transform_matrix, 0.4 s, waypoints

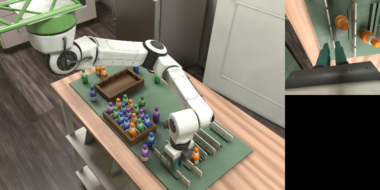R 547 -339 88, 0 0 -100, 100 0 0, 18. Base. Camera 63 -747 992, 46 58 -67, 78 -62 0
matrix: 0.001 1.000 0.001 0.547 1.000 -0.001 0.005 -0.339 0.005 0.001 -1.000 0.088; gripper: 0.018
base: 0.000 0.000 0.000

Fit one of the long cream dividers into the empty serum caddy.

matrix: 0.000 1.000 0.001 0.550 1.000 0.000 0.004 -0.338 0.004 0.001 -1.000 0.050
